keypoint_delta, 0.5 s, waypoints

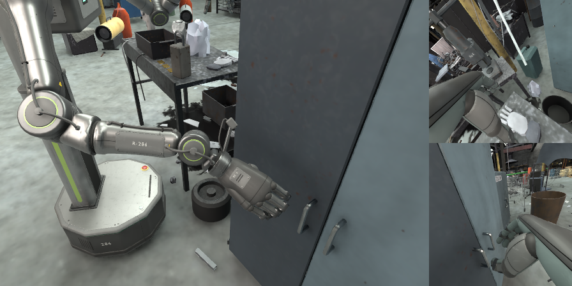R 155 496 471, 59 73 34, 56 -7 -83, 36, tips 18 29 148, 25 83 149, 5 83 149, -15 84 145, -33 86 130. L 19 233 1510, 0 100 0, -99 0 -15, 114, tips 18 13 147, 25 -124 148, 5 -125 149, -15 -125 145, -33 -123 122. Camera 1347, 0 58 81, 100 0 0

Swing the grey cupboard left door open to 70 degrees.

R536515512536475499519483479t500500500i500500500m500501500r500500500l500500500 L500500500500501500499500500
